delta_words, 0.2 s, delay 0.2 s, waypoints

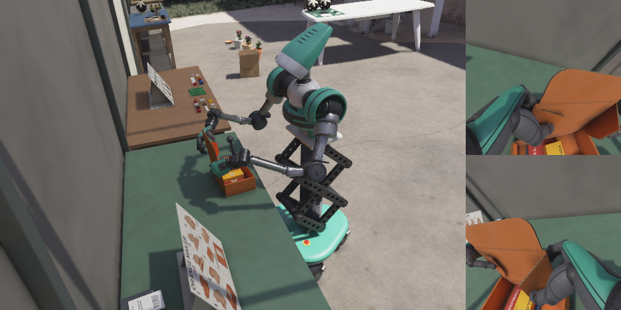R -204 952 1609, 34 59 -74, -93 10 -35, 53, tips 14 5 125, 23 73 126, 6 73 125, -10 40 66, -21 39 60. L -165 956 1453, -21 57 79, 92 -16 35, 4, tips 17 -25 123, 20 -43 123, 3 -44 123, -12 -46 121, -28 -49 109. Base. Camera 1122, -4 53 85, 100 8 0

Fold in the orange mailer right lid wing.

R left 2 down 1 near 5 tipleft 1 close 5t502500500i500494500m500495500r500500500l500500498 L right 1 down 13 away 1 tipnear 1 close 4t502465486i498516491m502508495r500502499l500499500 B500500500
